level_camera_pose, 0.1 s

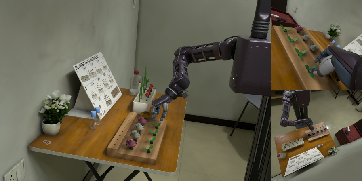R 141 538 1240, -3 99 -14, -97 -7 -22, 11, tips 12 22 105, 13 56 106, 5 37 62, -8 34 55, -18 33 50. Base. Camera 616, 2 31 95, 100 -7 0
R535635560497599486403493478011t500500500i500500500m500500500r500500500l500500500 B500500500

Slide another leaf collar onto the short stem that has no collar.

R535634560496599486402493479011i499501500
